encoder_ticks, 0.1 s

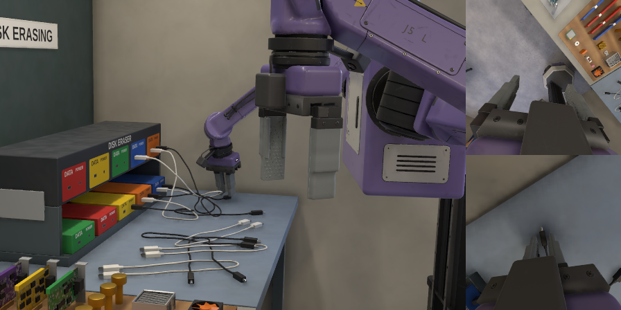R joints 130 65 5 77 -58 -66 132, 416 -642 889, -12 -25 -96, -91 42 1, 23. L joints 104 118 106 121 -10 -161 104, 257 522 1161, 0 0 -100, 48 -88 0, 94. Torso joints 816. Base. Camera 285 1200 1292, 6 -99 -16, -100 -7 2
3531,2792,2104,2928,1385,1298,3550,23,3228,3391,3252,3424,1940,221,3234,94,816,0,0,2048

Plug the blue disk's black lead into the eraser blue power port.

3500,2796,2126,2921,1375,1312,3549,23,3227,3392,3254,3425,1941,221,3234,94,815,0,0,2048
